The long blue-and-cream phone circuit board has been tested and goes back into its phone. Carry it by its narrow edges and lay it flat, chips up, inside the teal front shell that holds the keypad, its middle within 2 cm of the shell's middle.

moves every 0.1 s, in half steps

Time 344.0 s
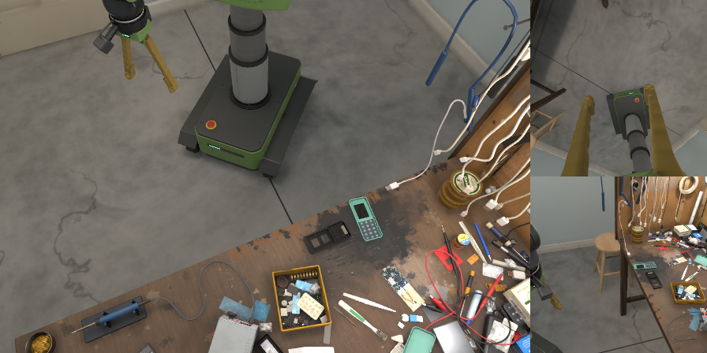C561 R440670405501600500406501535096e472513505

R502498502
R511498494500498500500
R530498481498494500500
R551500464498490500500
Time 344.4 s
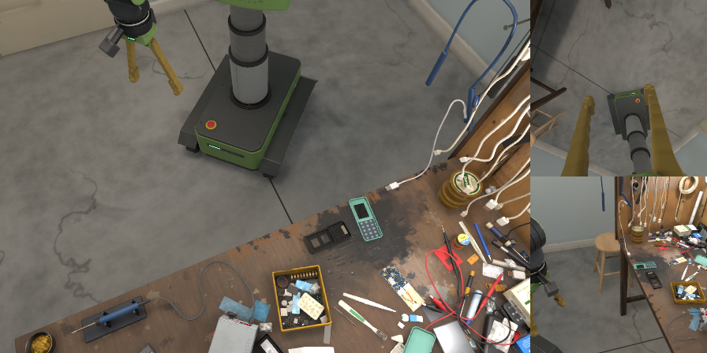C561 R444670402501600500405501533096e472513504

R564500454496488499500
R576502444496484499500
R585502441496482499493
R587502437494482499500
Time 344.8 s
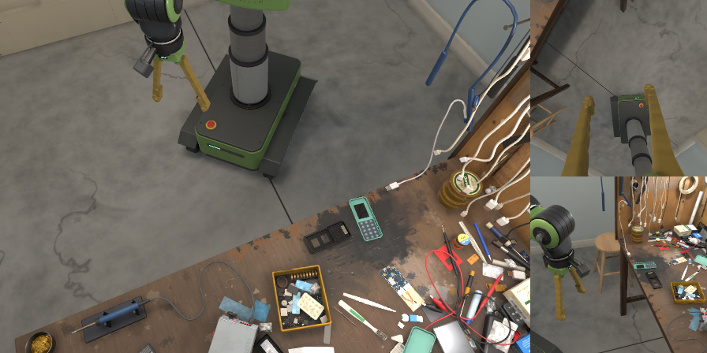C561 R460671390500600498402501521095e477515498

R587502437494484497488
R587502437494484497500
R588504435494482497492
R587506437494482497500
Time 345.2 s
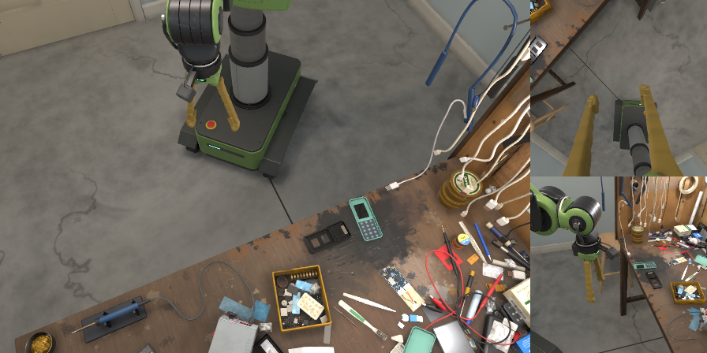C561 R479672376502600495400502508078e482519490

R587506437496482499494
R588506435496482499500
R587506437494482497494
R587506437494482497500
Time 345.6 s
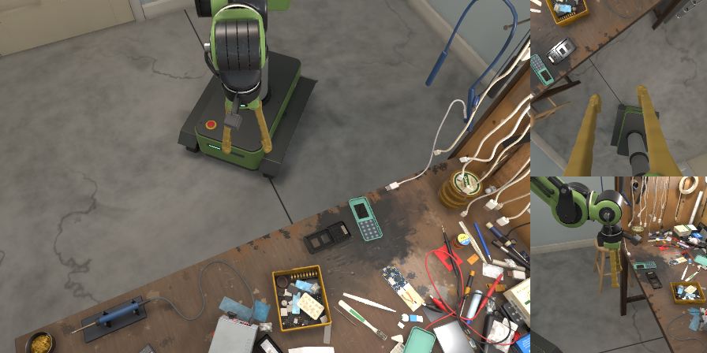C561 R498674362503600492400502495068e489524481

R588508435494484497493
R587510437494484497500
R585510439494482499494
R587510437494482499500
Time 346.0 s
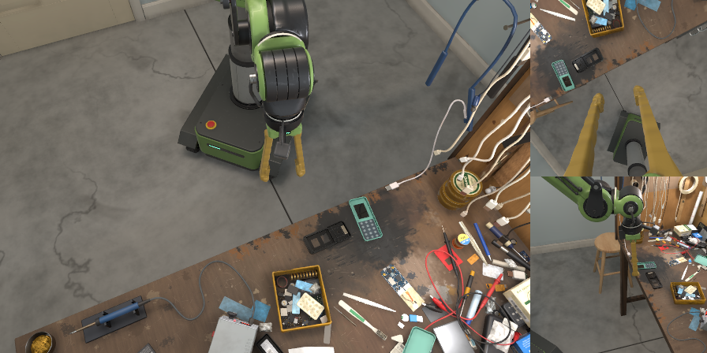C561 R517677348504599490402502482058e496531471

R587512437494482499494
R585512439494482497500
R585514439494484497494
R585516439494484499500
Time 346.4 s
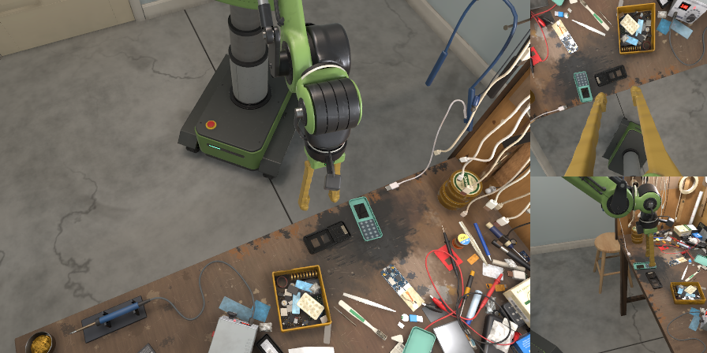C561 R535681334506599488405502470048e504540462

R585518437494482499500
R585520437494482499500
R583522439494482497500
R585524441494482497500
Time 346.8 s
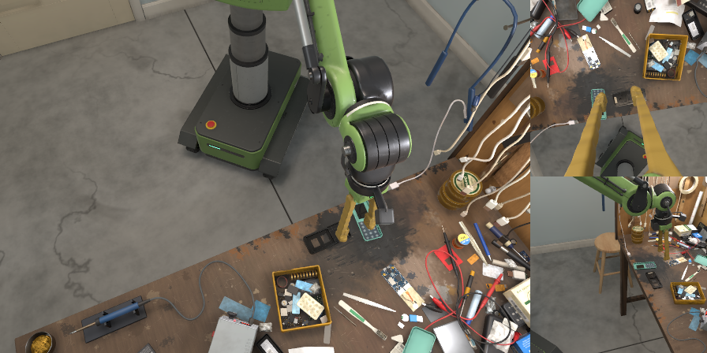C561 R554686320509599486410502457048e513553452

R583528441494484499500
R583532441494484499500
R580536442494482497500
R571540449494484497500
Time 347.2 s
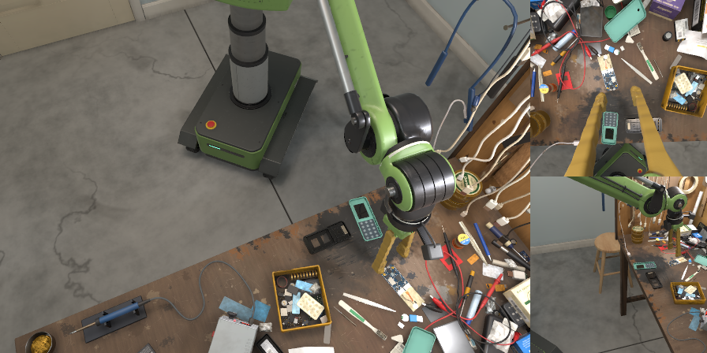C561 R572693307511598485416501445048e521570443

R560540457496488499500
R544534469496492499500
R528526480
R516516488
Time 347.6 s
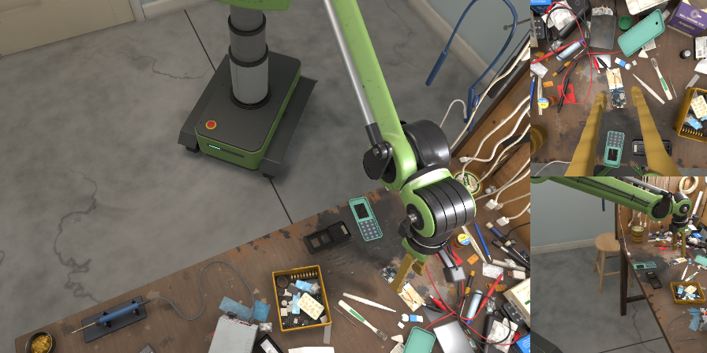C561 R580701301512598484419500441048e527585438

R509508493
R504502499
hold
hold
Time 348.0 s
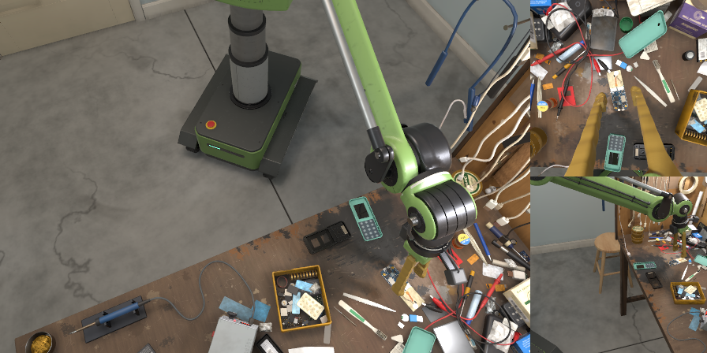C561 R581702300512598483419500442048e527586437

R500498500
hold
hold
hold
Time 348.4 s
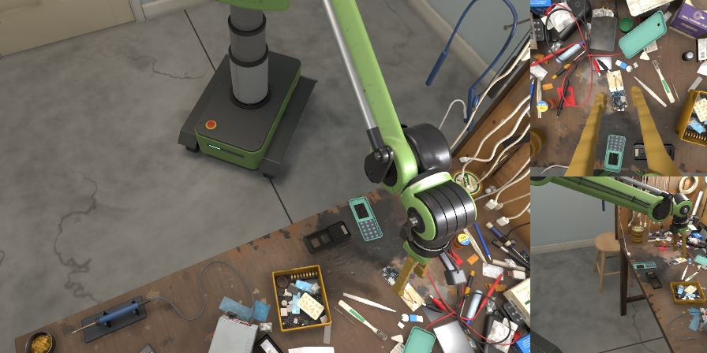C561 R581702300512598483419500442048e527587437

R502496502
hold
hold
hold
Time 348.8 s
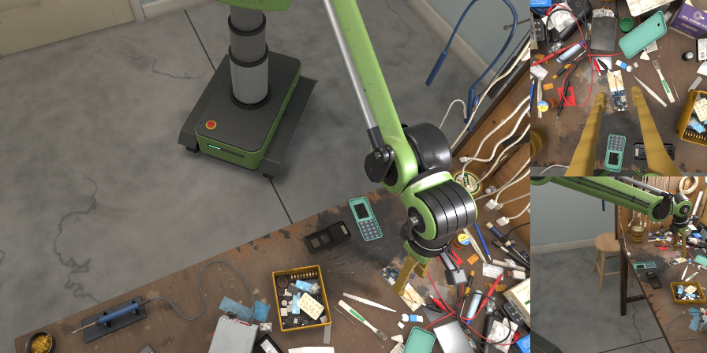C561 R581702300512598483419500442048e527586437

R506516499
R512536498
R510546500
R506542501
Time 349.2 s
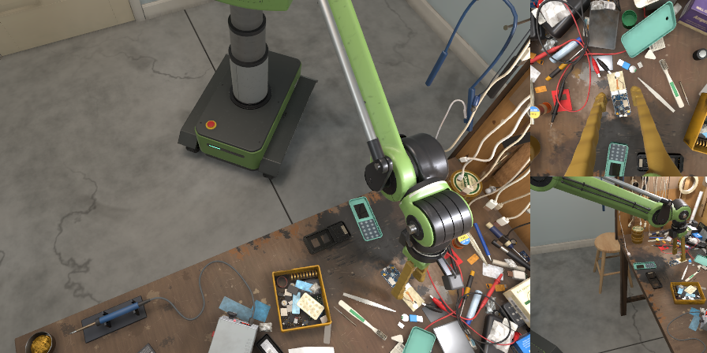C561 R582709300512598483419500442048e528591436

R504532501
R502524500
R500514502
R500508502
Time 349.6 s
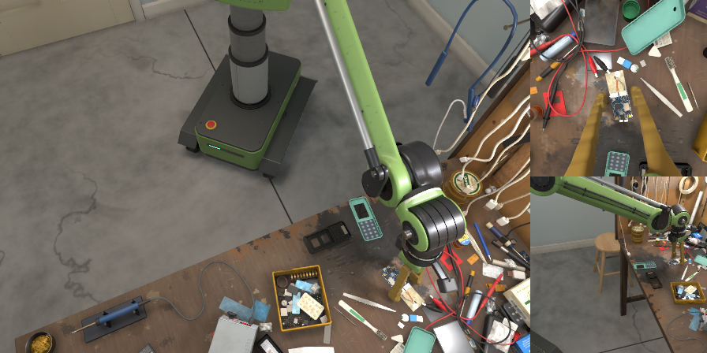C561 R583715300512598483419500442048e529595435

R502506500
R502504500
hold
hold
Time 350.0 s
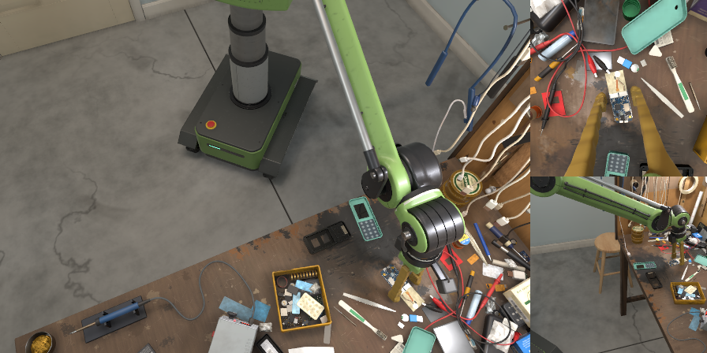C561 R583715300512598483419500442048e529596435

R502504500
R502506500498500500479
hold
hold
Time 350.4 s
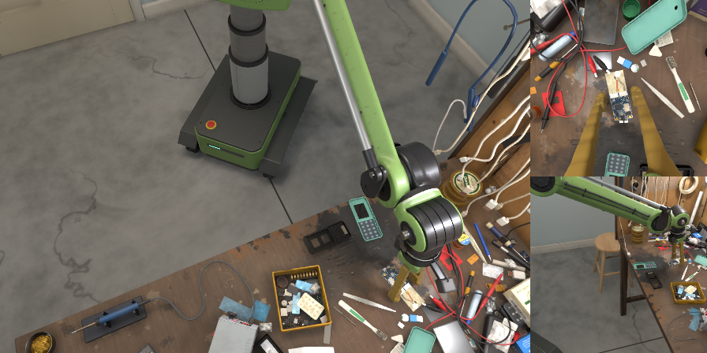C561 R583715300513598483419500442047e529596435

hold
hold
hold
hold
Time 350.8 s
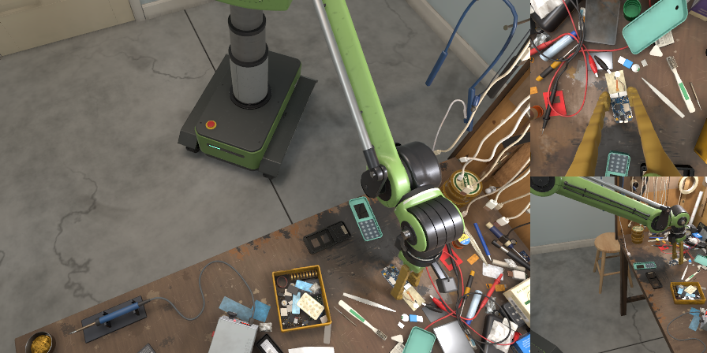C561 R583715300513598483419501442033e529596435

hold
R498508500500500502492
R498504502
R495500503
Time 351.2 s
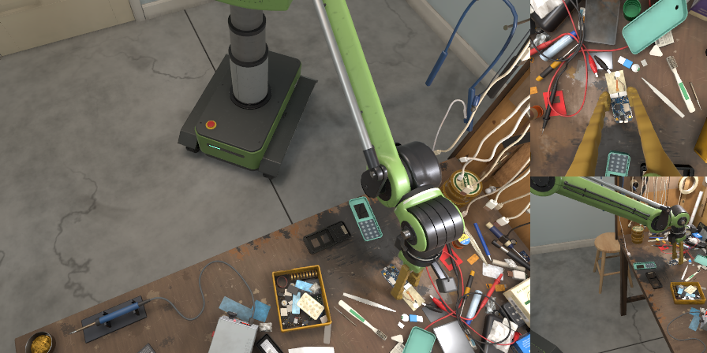C561 R583715300513598483419501442032e529596435

R493498507
R492496511500500500504
R491486517500500500500
R490474523
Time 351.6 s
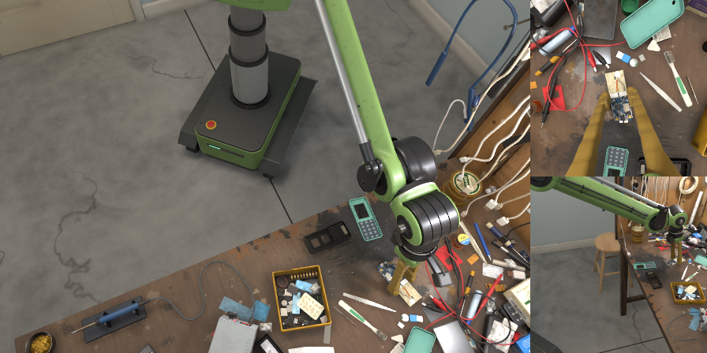C561 R581713303513598483419500442032e528591436

R485470540500508502500
R476470559502516502500
R471476578504522501500
R467484590504526501500
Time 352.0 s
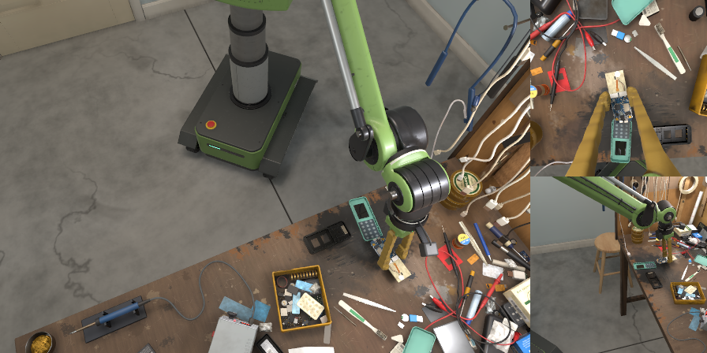C561 R575708316510598482412500452033e526575442

R464492595506528503500
R466500594506526503500
R473508579506522503500
R480510562504518501500
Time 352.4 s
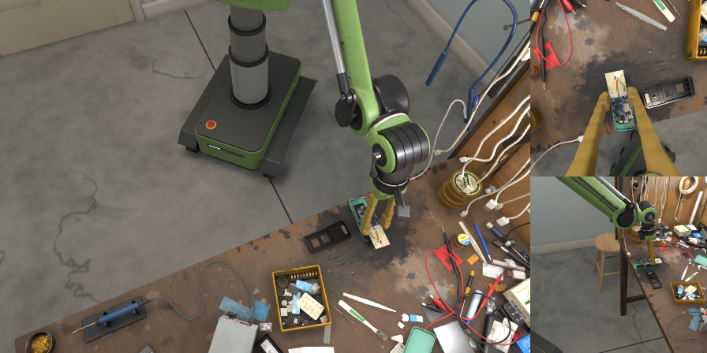C561 R568709334506598483405500469032e524561450

R487512542504512501500
R492510527502506500500
R496508513502504502500
R499504508
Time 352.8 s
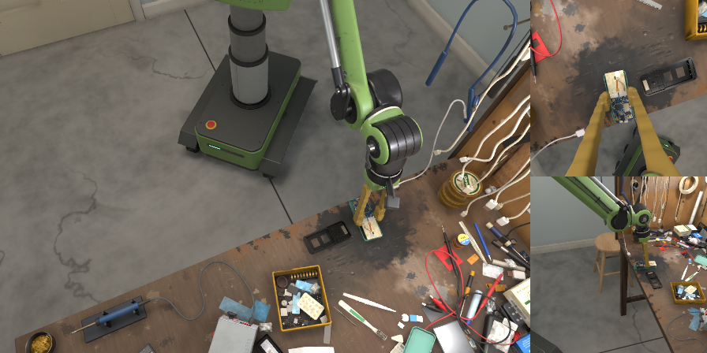C561 R566711339505599483403500474032e524559451

R501502504500500500500
R499500504
hold
hold
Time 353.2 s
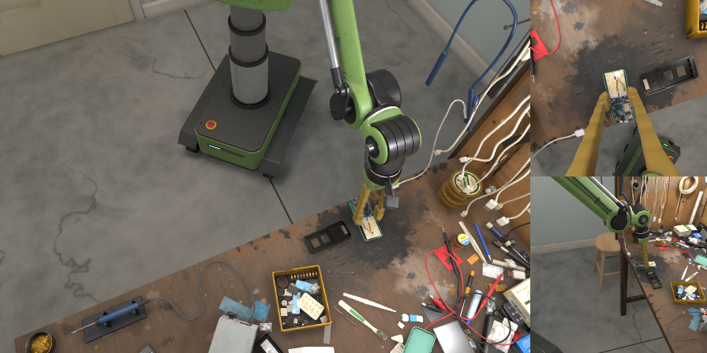C561 R566712340505598483404500474032e524559451

hold
hold
hold
R502498502
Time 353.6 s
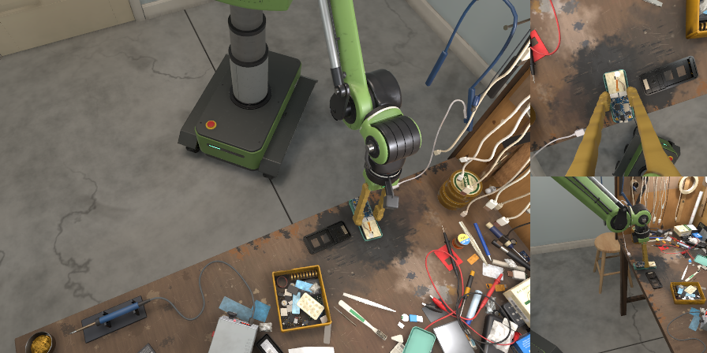C561 R566712340505598483404500474032e524559451

hold
hold
hold
R501498504504500501500
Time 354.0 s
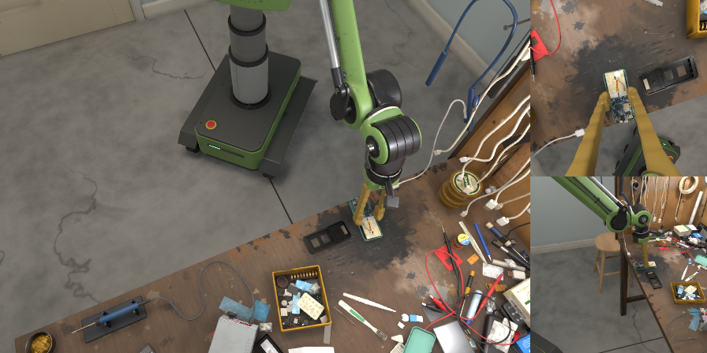C561 R566712340505599484404500474032e524559451

R501500506506498503500
R501502504
R502504502502500500500
hold
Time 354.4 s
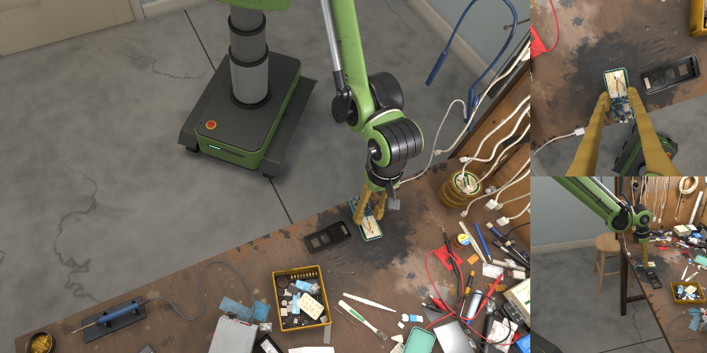C561 R567713340504599486404500473032e525560451

R500500498
R502500498
hold
R502500502
